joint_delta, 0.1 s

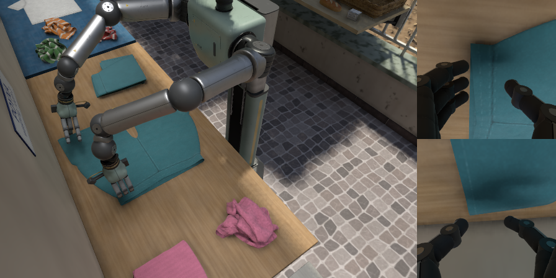R joints 100 16 -126 58 -52 12 49, 761 -198 931, 31 0 -95, 0 100 0, 45, tips 0 -33 145, 23 102 130, 0 30 146, -23 102 130. L joints 102 16 -130 59 -64 28 -134, 676 211 927, 0 0 -100, 0 -100 0, 45, tips 0 33 145, 23 -30 147, 0 -30 147, -23 -30 147. Torso joints 758. Base. Camera 712 879 1898, -35 -53 -77, -83 56 -1

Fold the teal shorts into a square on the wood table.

R452479521425512486461499t500500500i500502499m500500500r500502499 L460476512430492498467501t500500500i500500500m500500500r500500500 T502 B500500500
